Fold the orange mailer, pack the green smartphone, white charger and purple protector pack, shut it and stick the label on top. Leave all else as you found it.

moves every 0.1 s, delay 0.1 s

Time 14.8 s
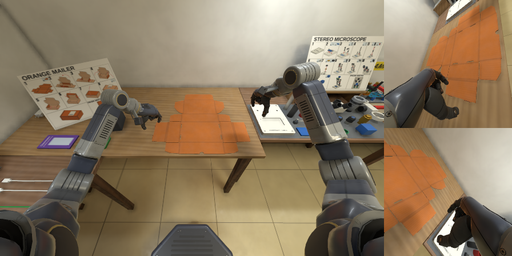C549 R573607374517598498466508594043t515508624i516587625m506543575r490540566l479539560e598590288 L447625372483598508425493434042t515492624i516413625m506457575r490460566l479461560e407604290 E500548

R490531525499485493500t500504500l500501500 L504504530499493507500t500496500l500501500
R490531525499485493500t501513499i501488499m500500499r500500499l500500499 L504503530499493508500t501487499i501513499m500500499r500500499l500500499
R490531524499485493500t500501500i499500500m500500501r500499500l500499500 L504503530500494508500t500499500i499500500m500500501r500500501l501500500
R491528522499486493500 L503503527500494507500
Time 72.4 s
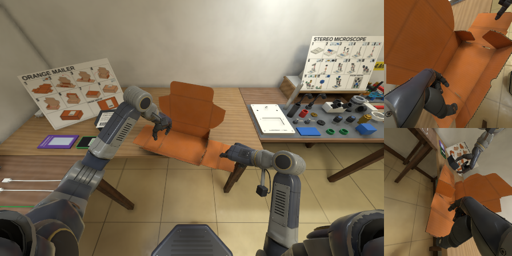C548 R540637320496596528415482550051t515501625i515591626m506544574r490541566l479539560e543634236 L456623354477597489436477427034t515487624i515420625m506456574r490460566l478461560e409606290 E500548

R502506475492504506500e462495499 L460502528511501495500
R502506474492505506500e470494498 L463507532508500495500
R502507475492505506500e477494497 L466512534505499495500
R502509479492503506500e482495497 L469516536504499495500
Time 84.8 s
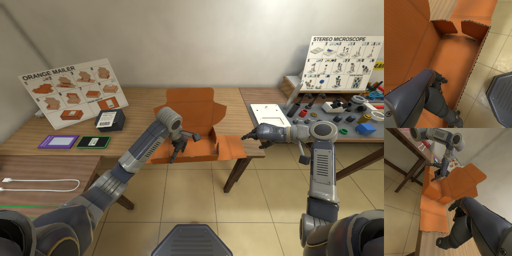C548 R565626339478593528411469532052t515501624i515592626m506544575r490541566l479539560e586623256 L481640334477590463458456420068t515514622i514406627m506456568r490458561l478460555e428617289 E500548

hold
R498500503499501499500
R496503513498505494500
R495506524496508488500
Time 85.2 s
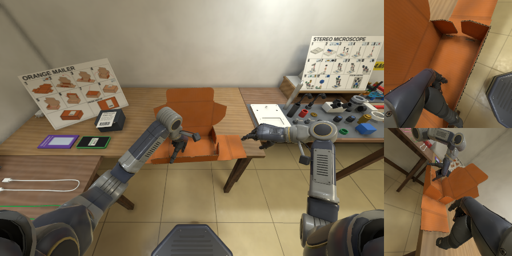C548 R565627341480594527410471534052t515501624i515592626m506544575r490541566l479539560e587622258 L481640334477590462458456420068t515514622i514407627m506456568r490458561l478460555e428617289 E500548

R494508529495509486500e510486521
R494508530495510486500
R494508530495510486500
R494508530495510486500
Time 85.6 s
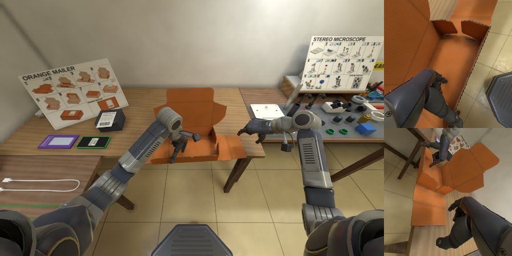C548 R564631353503598520412493547052t515501624i515592626m506544575r490541566l479539560e590616268 L481640334477590462458456420068t515514622i514407627m506456568r490458561l478460555e428617289 E500548

R494508530496510485500
R494509527496509486500
R495512519497506491500
R497515510499504495500
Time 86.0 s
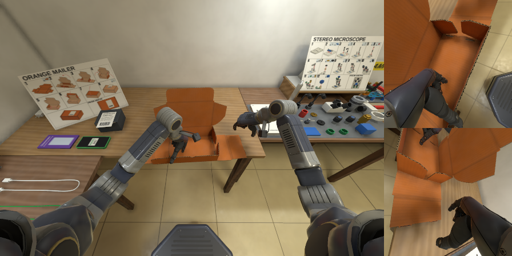C548 R563635365525596511420514558052t515501624i515592626m506544575r490541566l479539560e590610279 L481640334477590462458456420068t515514622i514407627m506456568r490458561l478460555e428617288 E500548

R499516504
R499516500
R499515498
R500514497
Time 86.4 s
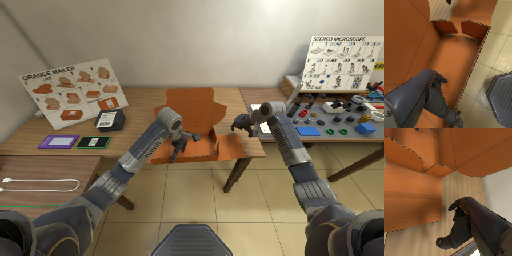C548 R562643366527596510422516560052t515501624i515592626m506544575r490541566l479539560e588612278 L481640334477590462458456420068t515514622i514407627m506456568r490458561l478460555e428617288 E500548

R501508494
R502502489
R502501487e504503490
R502500487e504503490
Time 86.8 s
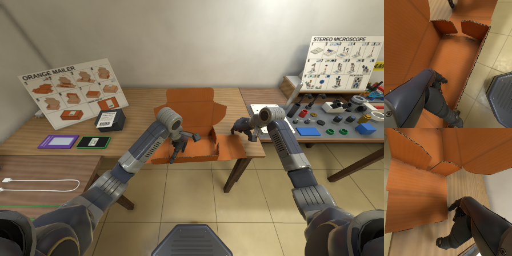C548 R563645363527596510422516560052t515501624i514593625m506544575r490541566l479539560e588614273 L481640334477590462458456420068t515514622i514407627m506456568r490458561l478460555e428617288 E500548

R502500487i501499500
R502497487i502498500
R502485490501498499500
R501475492503495500500
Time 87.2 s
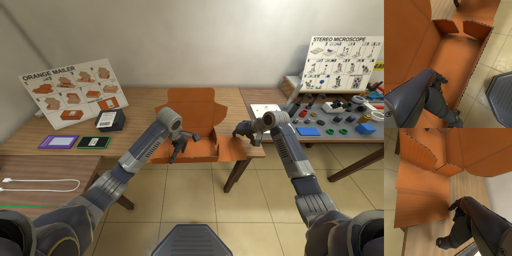C548 R565643358528596510422516560053t515501624i514593625m506544575r490541566l479539560e589616270 L481641334477590462458456421068t514515622i515408627m506456568r490458561l478460555e428617288 E500548

R501479486506491501500i502498500
R501490479509488501500
R502496476511487501500i499500500
R503497476511487501500
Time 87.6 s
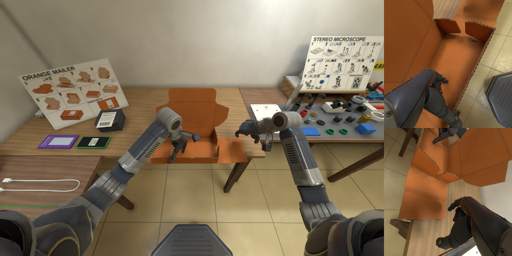C548 R565636350523593528412507548052t515501624i516591625m506544575r490541566l479539560e588620260 L481641334477590462458456421067t513515622i515409627m506456568r490458561l478460555e428617288 E500548

R503497476511487501500
R502497476510487502500
R502497476510487502500
R502497479509488501500
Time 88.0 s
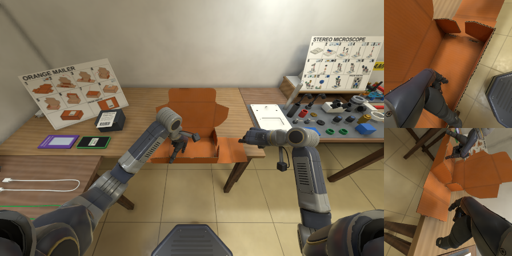C548 R566635342515588545405500533052t515501624i515592625m506544575r490541566l479539560e581627247 L481641334477590462457456421068t513515622i515408627m506456568r490458561l478460555e428617288 E500548

R501498488505493500500
hold
R499501500500500500500
hold
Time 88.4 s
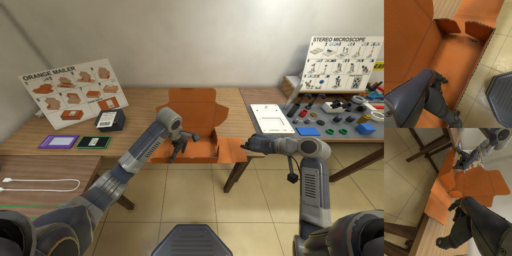C548 R566634338510585552403497524052t515501624i515592625m506544575r490541566l479539560e578628244 L481641334477590462457456421068t513515622i515408627m506456568r490458561l478460555e428617289 E500548

hold
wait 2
R499499500
hold
hold
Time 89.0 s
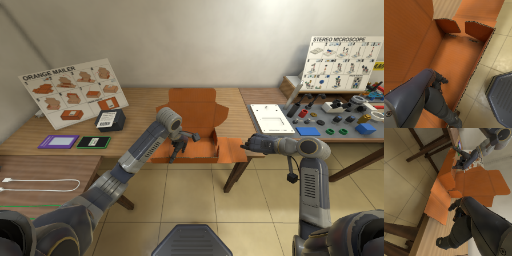C548 R566634338510585552403497524052t515501624i515592625m506544575r490541566l479539560e578628244 L481641334477590462457456421068t513515622i515408627m506456568r490458561l478460555e428617289 E500548

R499501497501499500500e499501495
R500505482506496501500 L497509498498503502500
R502510467512492501500 L496509498498506502500
R504515463516492500500 L495509498498507501500
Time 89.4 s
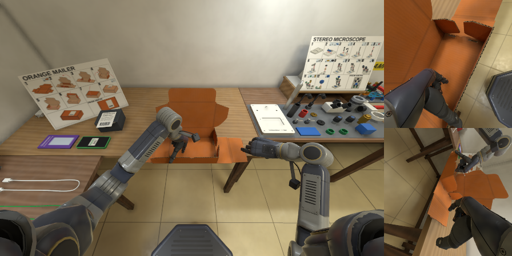C548 R567637328505577563402493516052t515501624i515592625m506544575r490541566l479539560e566632238 L481641334475590464453456423068t516515622i515409627m506456568r490458561l478460555e427617289 E500548

R505519467516495498500 L495509498498507501500
R505530476513498497500e424499512 L495509498498505501500
R503540485509499497500e450495508 L496509498
R501539500504499498500e482497498
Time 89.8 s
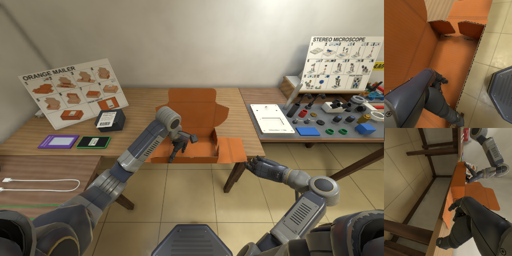C548 R569650320505564577401494512052t515501624i515592625m506544575r490541566l479539560e534633240 L481640335473590465449456426066t519513623i515409628m506456568r490458561l478460555e427616289 E500548

R500527516e507501494
R498506521
R496485518
R494468511
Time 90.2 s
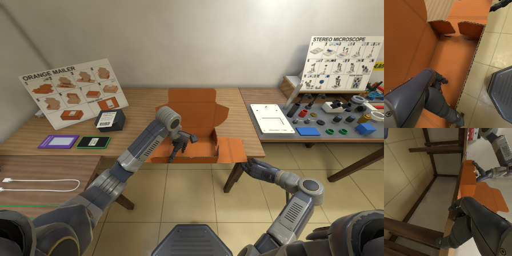C548 R568651328505564576401495512052t515501624i515592625m506544575r490541566l479539560e540634238 L480640335473590465449456426066t519513623i515409628m506456568r490458561l478460555e427616289 E500548

R492459504500500501500
R486458503498495504500
R482460505495490507500
R479468506493488509500i499501500e556495507
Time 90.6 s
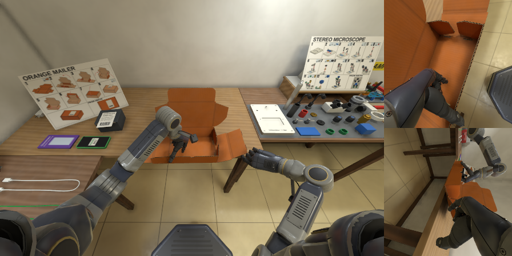C548 R563634330496567574401490504052t515501624i516591625m506544575r490541566l479539560e554634239 L480640335473590465449456426066t519513623i514408627m506456568r490458561l478460555e427616290 E500548

R478476506491488510500
R477482506490488511500
R476485506490488511500i499502500
R475490505490490511500
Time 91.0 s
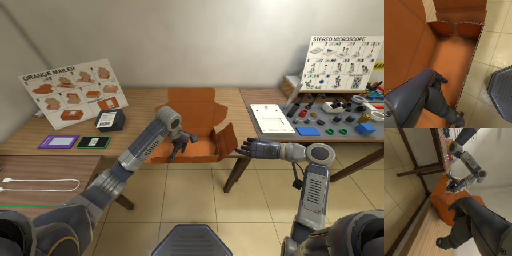C548 R552625332472575560404474489052t515501624i515592626m506544575r490541566l479539560e574630245 L480640335473589465450455426067t519514623i514408627m506456568r490458561l478460555e427616290 E500548

R475493505489491511500
R475496505487491511500
R475497505487491511500
R477500507487493510500
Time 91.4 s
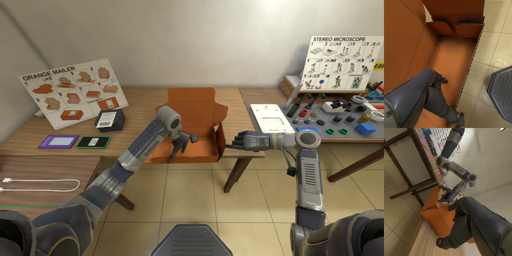C548 R541624333452578540412455483052t515501624i515592626m506544575r490541566l479539560e580626253 L480640335473590465449456426066t519514623i514408627m506456568r490458561l478460555e427616289 E500548

R480504510486494510500
R483506512485495510500i500502499
R484506513485496510500t500501500i500501499
R484507512485497509500i500500499
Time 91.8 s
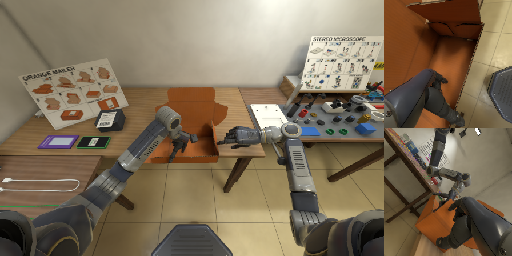C548 R532626338436575516423437489051t515501624i515591625m506544575r490541566l479539560e582623263 L480640335473590465449456426066t519514623i514408627m506456568r490458561l478460555e427616289 E500548

R484509511484498507500i500499500
R486509510486500505500t500502500e500494514
R488507509490500503500t500504500i500496500
R491505507495500501500t500506501i500493501m500499499l500500499
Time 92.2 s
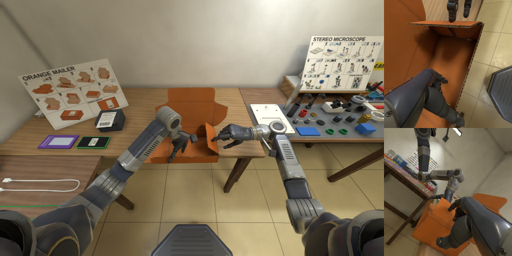C548 R527629341430571501429430500047t515504624i515589625m506544575r490541566l479539560e582620270 L480641335473590465449455426067t519514623i514408627m506456568r490458561l478460555e427616289 E500548

R493503505t500514500i500485500m500499497r500500498l500500498
R494502504500501499500t501524498i501475498r500500497l500500497
R494502503t501526496i502472495m500500497r500500497l501500497
R494503504500500498500t500495500i500504500m500500502r500500502l500500502
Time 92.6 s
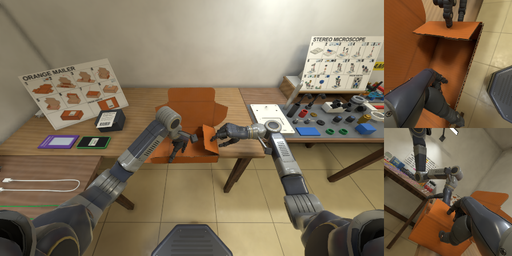C548 R525629343430571501429430501016t516525623i516569624m506543572r490541563l479539557e581620271 L480641335473590465449456426067t519514623i514408627m506456568r490458561l478460555e427616289 E500548

R494503504500500497500t499489501i499511501r500500502l500500502
R492504502500500492500t498485501i498518502
R491504500500500486500t500496501r500500501l500500501
R491504500500501482500
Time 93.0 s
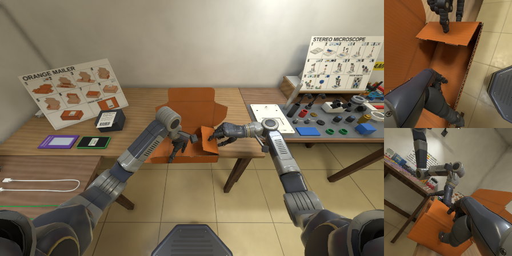C548 R523631344441581500419441501036t515513625i514584625m506543574r490540566l478539559e582619273 L480641335473590465449456426067t519514623i514408627m506456568r490458561l478460555e427616289 E500548

R492504500500500481500t500504500i500499500
R494504500501500481500i501496500
R494505500501500480500t500504499i501495500e509488511
R495506500500500480500i500495500
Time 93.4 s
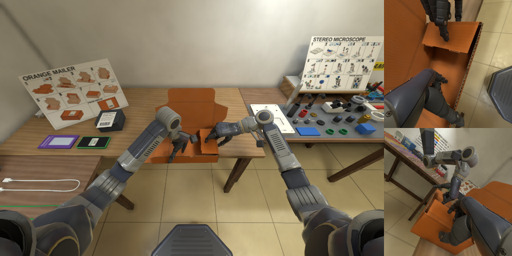C548 R522633344467594501406467501031t515516624i515581625m506543574r490540566l478539560e585614277 L480640335473590465449456426067t519514623i514408627m506456568r490458561l478460555e427616289 E500548

R495507500500500481500t500499500i500495500
R496508500500500481500t500499500i500499500
R497508500500500481500t500507500i501494500m500500499r500500499l501500499
R497508500500500481500t500507500m500500498r500500498l501500498 Lt497489503i501500500m500500499r500500499l501500499
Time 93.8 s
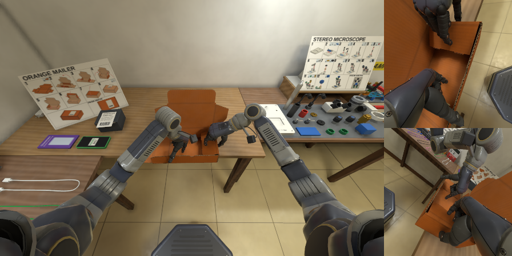C548 R522636344495600500400495501026t515519624i515576625m506543574r490540566l479539559e587609283 L480640335473590465449456426066t518513623i514408627m506456568r490458561l478460555e427616289 E500548

R497508500500500480500t501507500i501494500 Lt497488503i501502500r500500498l501500498
R499508500500500480500t500507499i500494499m500500498r500500498l500500498 Lt497487503i501503500m500500498
R500509499500500481500t500507499e497483517 L497509497t498486504i501504501m500499498r500499498l500499498
R501509499500500481500t500507499i500496500 Lt498488503m500499498r500499498
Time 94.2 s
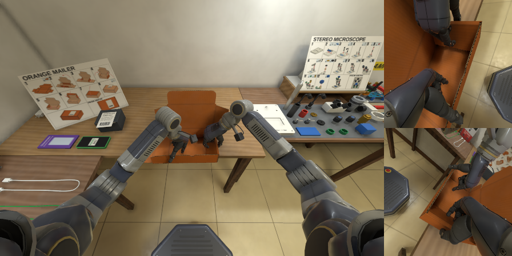C548 R523639344520598500402520501018t515524624i515570624m506543571r490540563l479539557e585602291 L480641334473590465449456426061t517510624i515412628m506456566r490458559l479460553e427616289 E500548

R502508499500500482500t500506499 Lt498492502i501497500m500499498r500499498l500499498
R501506500500500488500t501505499i501496500 Lt498493502i500495499m500500498
Rt501505499i501495499m500500499 Lt498496501i500494499m500500499
Rt500506499i500494499r500500499l500501499 Lt498498500i500492498m500501501r500500501l500500501
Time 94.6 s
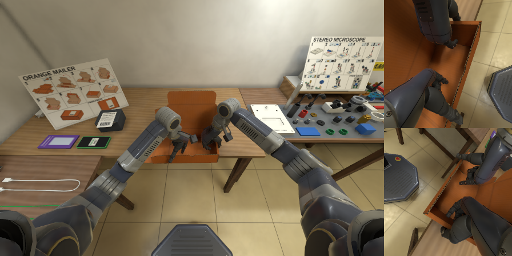C548 R524641344537593500407537501014t516527623i516568624m506543571r490540563l479539557e583598296 L480641335473590465449456426062t517510624i515411628m506455564r490457557l478459552e427616289 E500548

Rt500508499i500494499 Lt498499500i500491498m500501503r500501502l500501502
Rt500509498i500493499r500501499 Lm500501504r500501503l501501503
Rt501510498i501492499m500501499 Lt498501500i500489498m500500504r500501503l501501503
Rt501510498i501490498r500501499 Lm500500503r500501503l501501503
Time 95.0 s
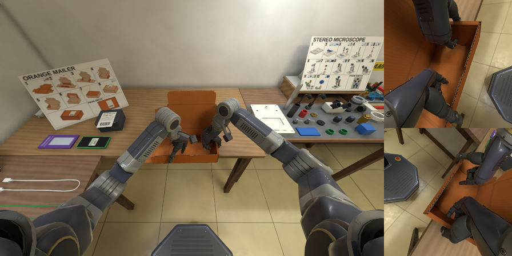C548 R524641344537593500407537501013t515528623i515568624m506543570r490541562l478540556e583598296 L480641335473590466448457426062t517510624i515411628m506456568r490459560l479460555e427617288 E500548

Rt501511498i502489498l500500499 Lm500500503r500501503
Rt501512497i502488497m500500499 Lt499499500i501489498l500500502
Rt501513497i502487497 Lt499496501i501493499
Rt501514496i502486496r500500499 Lt499495501m500500499r499499499l500500499
Rt501515496i502485496m500500499 Lt498495502i500494499m500500498r499499498l500500498
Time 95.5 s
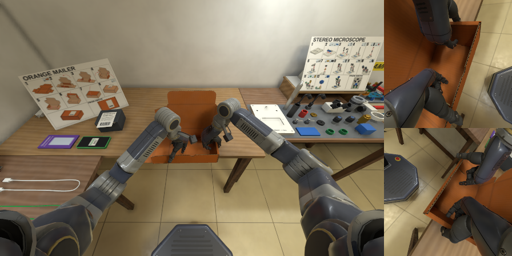C548 R524641344536593500407536501013t515528623i516568624m506544569r490541561l478540555e583598296 L480641335474590466448457426061t517509624i515411628m506456570r490459562l479460557e427617288 E500548

Rt501516495i502484495l501500499 Lt498496501
Rt501517495i502483495 Lt498498501i500493498
Rt501518495i502482495m500500499r500500499 Lm500500501r500500501l500500501
Rt502519494i503481494 Lt499498501i501492498
Lt499495501i501494498m500500502r500501502l501500502
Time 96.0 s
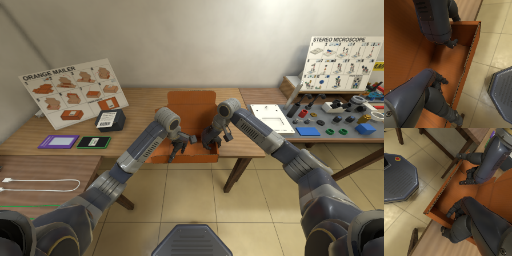C548 R524641344536593500407536501012t515529623i515567624m507544567r490541560l479540554e583598296 L480641335474590466448457426062t516511623i515411628m506456570r490459562l478460556e427617288 E500548

R501502500499500500500t502521493i503480494m500500499r499501499l500501499 Lt499490502i501498499m500500499r500501500l501500500
R503504499499500504500t502522493i503479493m500500498r499501498 Lt499490503m500500497r500499497l500499498
R505505499500500509500t502523493i503478493l500501498 Lt498492503i500495499r500500497l500500498
R506506499500500511500t501519494i502482494m500501498r500501498 Lt497495502i500494499r500499498l500500498
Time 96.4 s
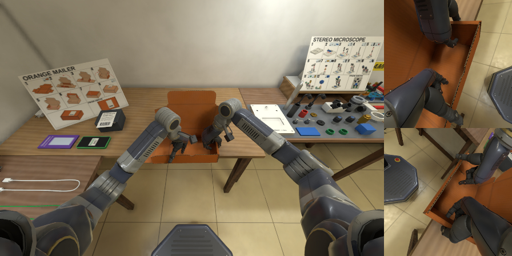C548 R524641344532595500405532501009t516531623i516565624m507544566r490542559l479541553e585601293 L480641335473590466449457426062t517511624i515411628m506456568r490459561l478460555e427617288 E500548

R506506499499500510500t501516495i501485496m500501498r500501498l500501498 Lt498495501i500493498l501500500
R504506500499500505500t501514496i501487496r500501498 Lt499495501i500493498m500500501r500500501
R504506500t502513496i502488497m500499499 Lt499497501i500493498m500500502r500500502l501500502
Rt502513496i502490497m500499499 Li500492498m500500503
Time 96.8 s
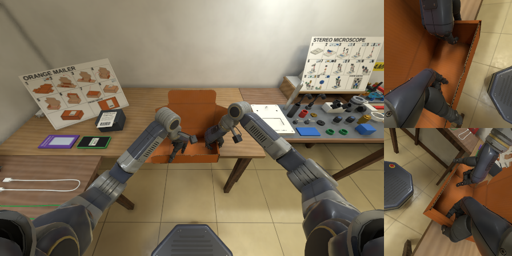C548 R525642344521598500402521501008t515532623i515563624m506546564r490543556l478542551e586603290 L481641335474590466448457426060t517508624i515411628m506457568r490459561l479460555e427617288 E500548

Rt502512496 Lm500500503r500500502l500501502
hold
Ri501491497 Li500491498m500500502r500501502
Rt501508498i501494498 Lt499498501l500500501
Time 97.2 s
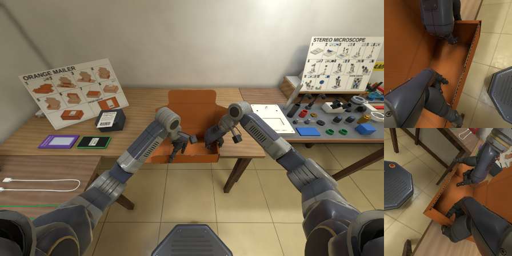C548 R525642344522598500402522501010t515531623i516564624m506547564r490543556l478542551e586603290 L481641335474590466448457426061t517510624i515411628m506457572r490460564l478461558e427617288 E500548

R504503500t500502500i500499500m500499500
R504502500t500499500i500501500m500500501
hold
R503502500500500499500i500499500 Lm500500501
R499502500500500492500m500499500 Lr500500501
R496502501500500485500t500498501i500504501m500496510r500497510l501497508
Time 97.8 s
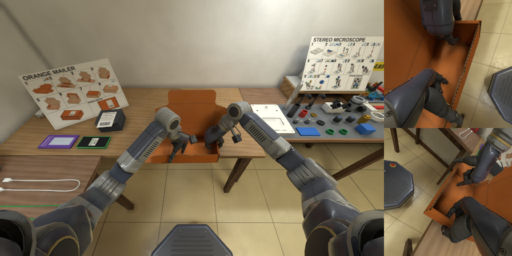C548 R525642344530595500405530501011t515530623i516565624m506546564r490543556l478542551e585602292 L480641335474590466448457426061t517510624i515411628m506457573r490460565l478461558e427617288 E500548

R494502502500499482500t500503500i500500501m500497509r500497508l501497507
R494501503500499484500t501508499i501495500m500498504r500499504l501499503
R495500501500500491500t500513497i501490498m500500497r500500497l500500498
R496500500t500513497m500500497r500500497l501500497
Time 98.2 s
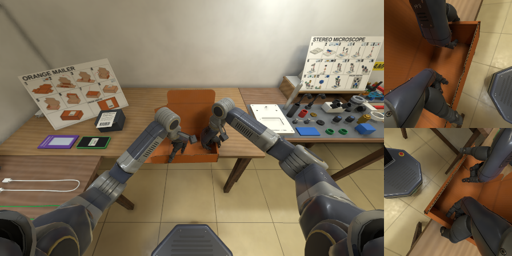C548 R524642345546589500411546500015t516526624i516568625m506543570r490541562l479540556e580596299 L480641335473590466449457426061t516510624i514411628m506457573r490460565l478461558e427617288 E500548

Rt501520494i502484495m500500497r500500497l500500498
Rt502532488i504472489m500500497l500501498
Rt504539482i506464483r500501497l500501498
Rt504534484m500500497
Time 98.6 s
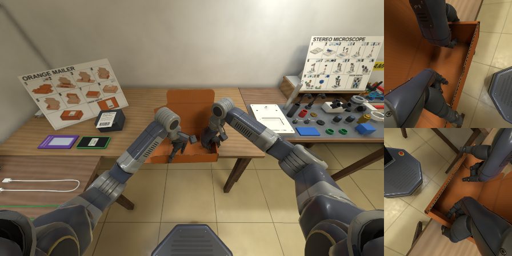C548 R524642345546589500411546500000t516536621i516557622m507543566r490541559l478540553e580597298 L480641335473590466449457426061t516510624i513412628m506457573r490460565l478461558e426617288 E500548

Rt504531485i505476488m500501498r500501498l500501498
Rm500501498r500501498
R494499498500499499500m500501498
R495498498500499501500i505475488r500501499l500501499e501498501
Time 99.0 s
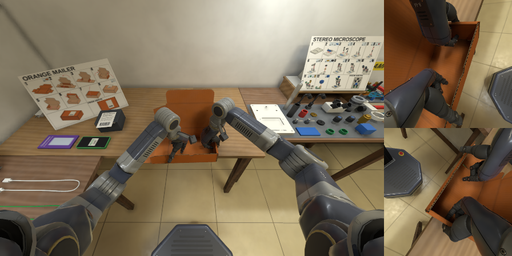C548 R524642345545590500410545500000t516537621i516558622m507544564r490542557l478541551e580597298 L480641335473590466449457426061t516510624i513412628m506457573r490460565l478461558e426617288 E500548

R496498499500500503500e503499499
R497497499500500504500e504500498
R497496499500500505500
R498496499500499506500
